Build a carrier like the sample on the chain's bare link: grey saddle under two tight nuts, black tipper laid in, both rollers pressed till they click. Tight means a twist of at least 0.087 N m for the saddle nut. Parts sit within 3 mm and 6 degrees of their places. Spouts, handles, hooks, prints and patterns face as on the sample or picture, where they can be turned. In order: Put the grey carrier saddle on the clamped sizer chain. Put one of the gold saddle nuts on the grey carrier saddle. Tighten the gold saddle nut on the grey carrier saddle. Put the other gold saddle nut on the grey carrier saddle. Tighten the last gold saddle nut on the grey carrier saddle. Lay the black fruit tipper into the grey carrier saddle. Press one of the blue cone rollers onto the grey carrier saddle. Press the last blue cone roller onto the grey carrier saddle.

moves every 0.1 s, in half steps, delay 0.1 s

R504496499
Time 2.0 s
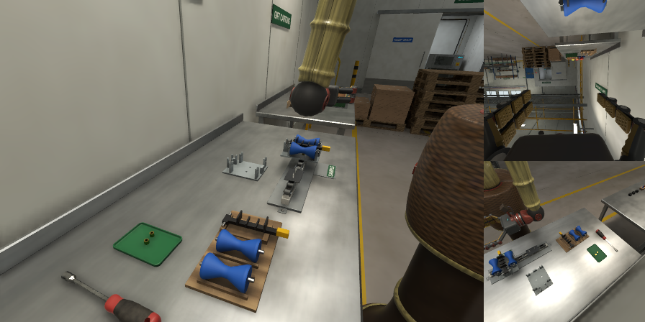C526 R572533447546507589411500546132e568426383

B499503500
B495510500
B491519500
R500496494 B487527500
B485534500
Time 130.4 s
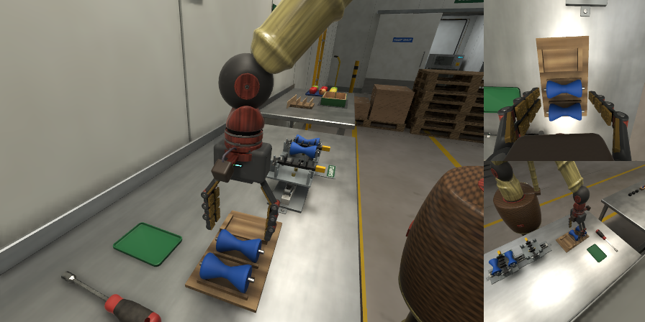C526 R502584340499600500595501468104e580441343

R502516501501500498500
R502522501
R502520499
R504510501
R504502501
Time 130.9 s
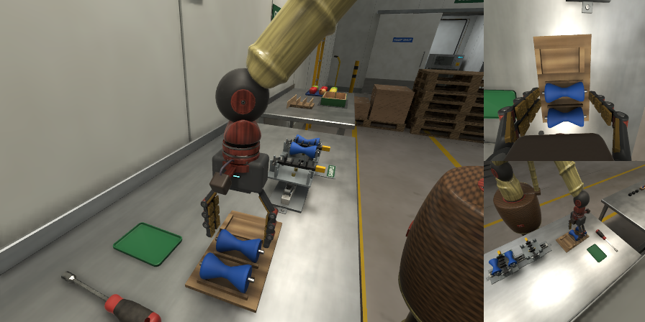C526 R502590341500600501595500468104e577444343

hold
hold
R502496499501500502474
hold
R502496499500500500500
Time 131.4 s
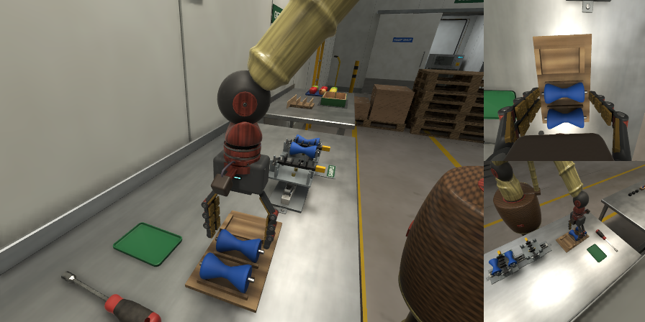C526 R502590341500600501595501468104e577445343

hold
hold
hold
hold
hold
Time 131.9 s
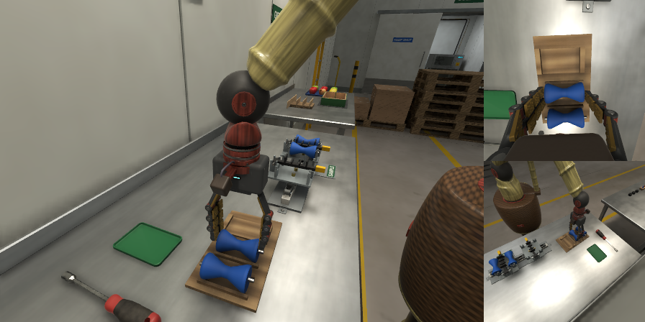C526 R502590341500600501595500468087e577445343

hold
hold
hold
R504496499500500500490
hold
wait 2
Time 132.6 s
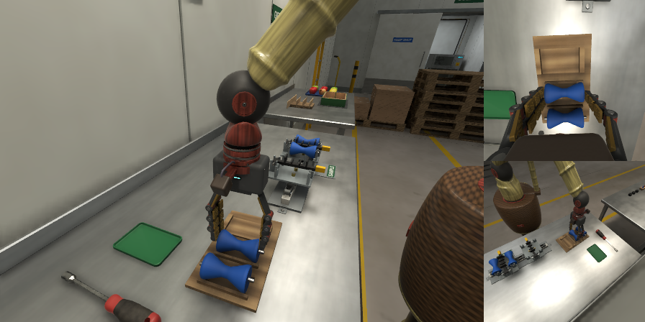C526 R502590341500600501595500468086e577445342

hold
hold
R502484501
R505470505501500502500
R513456517500500508500
R524450535502502514500
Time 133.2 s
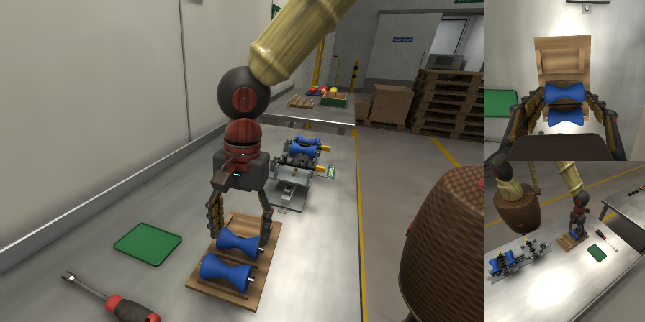C526 R502588341500600501595501468086e578443343

R537450560504502522500
R545454579506502528500
R551456587506502528500
R551456587507502525500
R551456587507502519500
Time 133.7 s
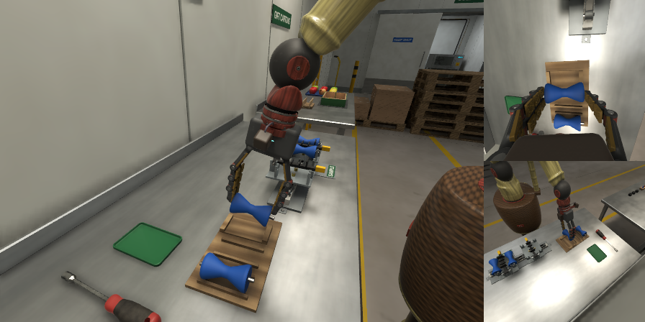C526 R511576357479598504592521467086e598430349

R551458587508502514500
R551456587509504510500
R552458589508504506500
R554458589508504500500
R554462591
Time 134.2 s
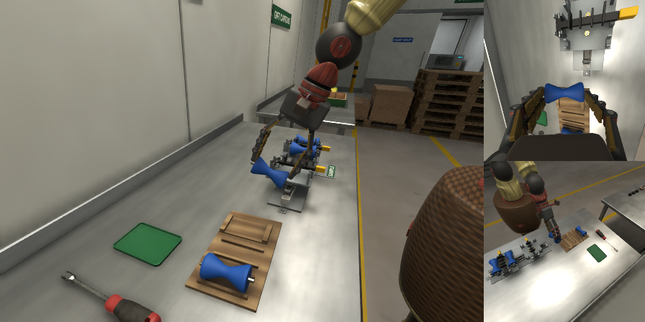C526 R525565381466594510587535467086e617422355

R555466593504502491500
R555472593500504484500
R555480593494504477500
R554488589490502472500
R552498583487502466500
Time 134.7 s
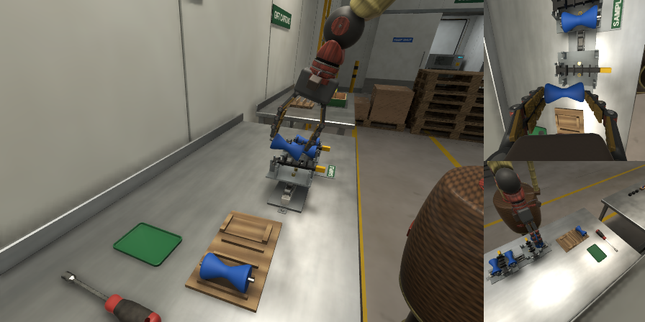C526 R539558405475596511590527465086e623419361

R548506574488502466500
R536522554491502475500
R524534533496500485500
R514530515498500492500
R505518505
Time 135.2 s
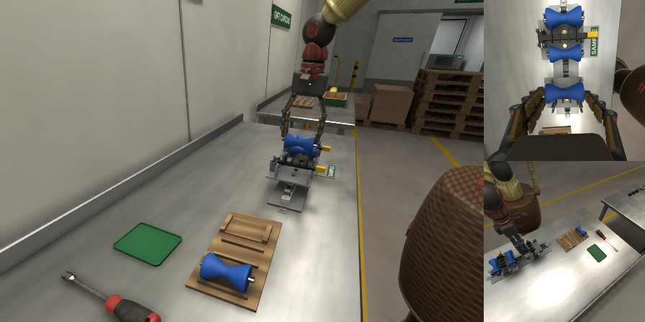C526 R549562422499600501592502462086e614424373

R502508499
R502502499
hold
hold
hold
hold
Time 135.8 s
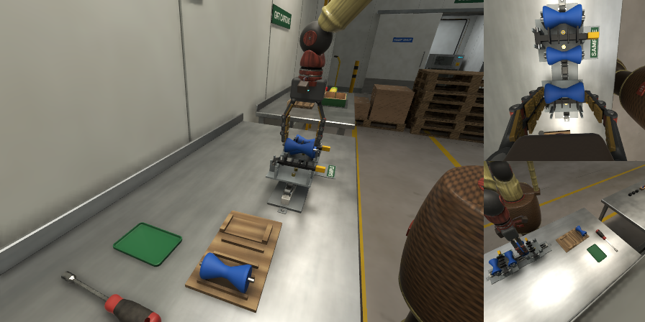C526 R549566423500600501592500462086e612425375

hold
R506504498499500498500
R508512498
R506518500
R504516501
R504508499
R504500499
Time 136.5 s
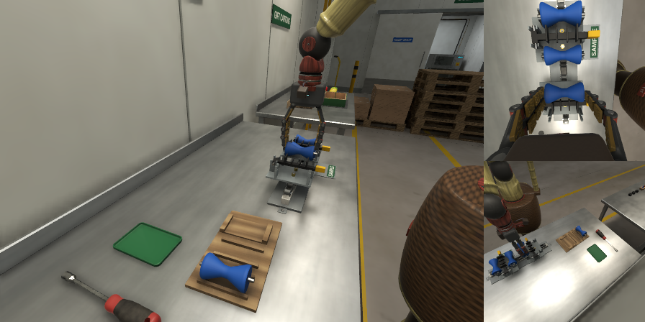C526 R550569422501600500592499462086e610427376

hold
hold
R502502501
R502510501
R502518499
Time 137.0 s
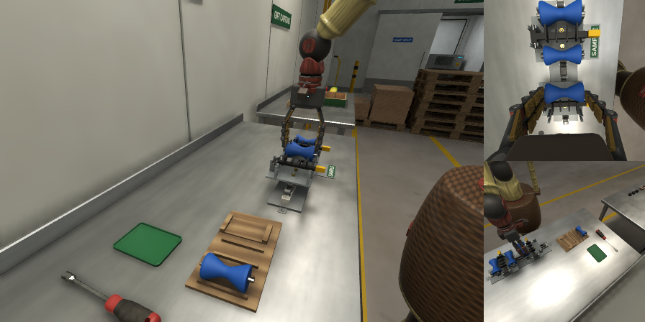C526 R550570422501600501592500462086e610427376

R504522499
R504522499
R504522499
R504522499
R504520499
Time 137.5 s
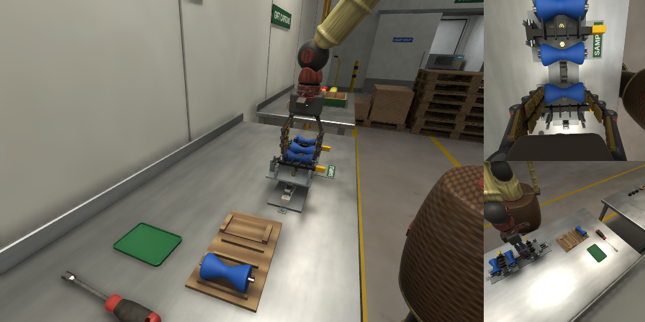C526 R550577422501600500592499462086e607430378

R504526499
R504530499
R504532499
hold
hold
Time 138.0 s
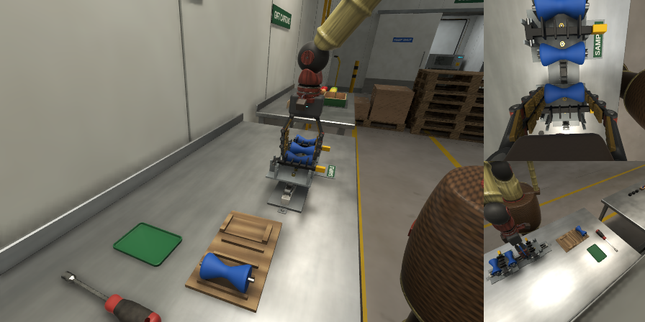C526 R550577422501600501592500462086e606431379

R504522499
R504510499
R504504499
R504498499
R504494499
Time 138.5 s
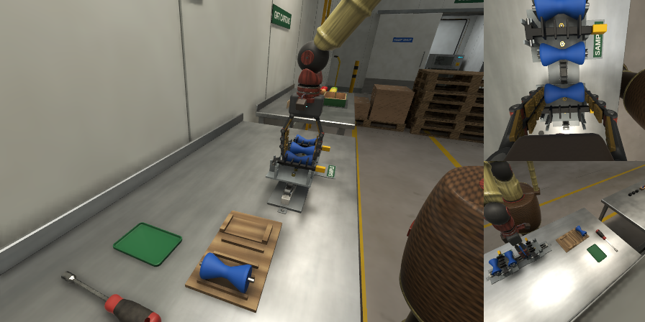C526 R550577422501600501592500462086e607430379

hold
hold
R504496499
R504498499500500500510
hold
hold
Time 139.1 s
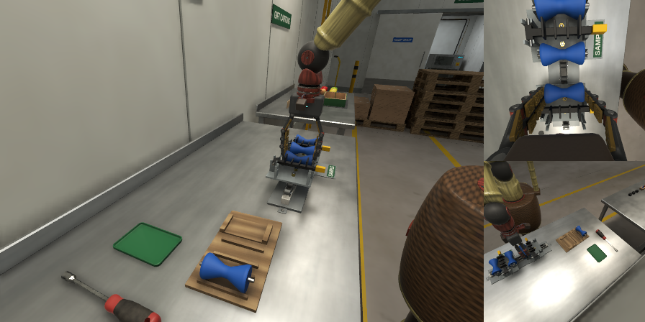C526 R550577422501600501592500462086e607430378

hold
hold
hold
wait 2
R502484499
R501472498
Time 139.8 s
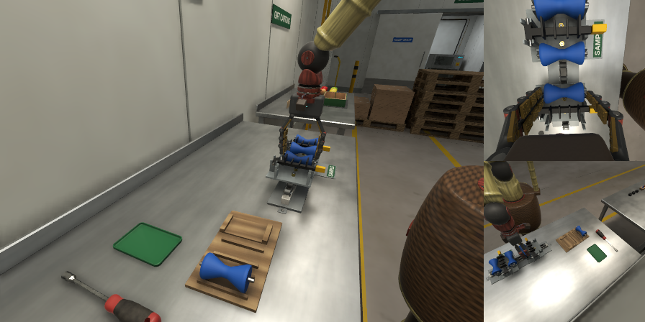C526 R550577422501600501592499462096e607430379

R494456487504500505500
R488454470505500509508
R472462443507500517500
R460478422509498525500
R452488410509498526500
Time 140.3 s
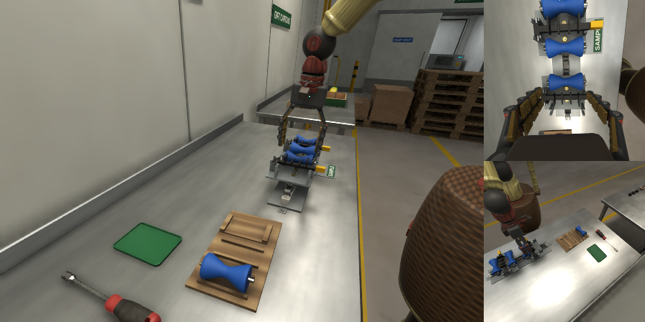C526 R546568416494600504592507462096e613425371

R449492406507498527500
R449496406504498524500
R449500406503498518500
R449504404499496513500
R448510402496496509500
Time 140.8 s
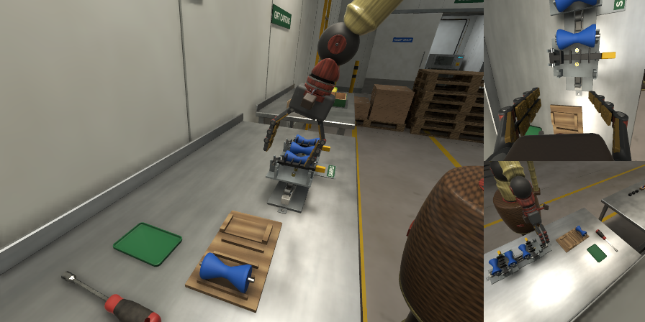C526 R532567391473596511589529465104e617422358

R450512404493498506500
R450514404493498504500
R450514404492496500500
R452516401493496496500
R450518402493498491500
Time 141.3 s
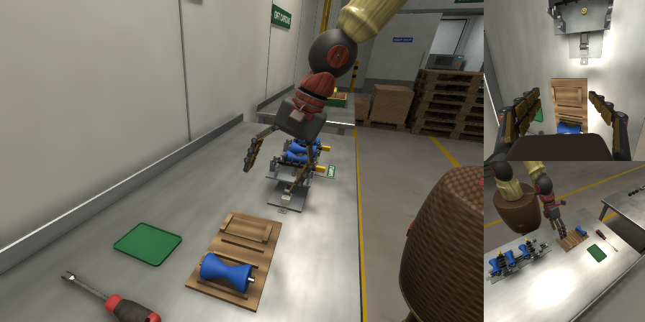C526 R519571366470595507589531466104e609425351

R450520404493498490500
R451520406493498483500
R453520405494498479500
R453522407495496474500
R459522414497498474500
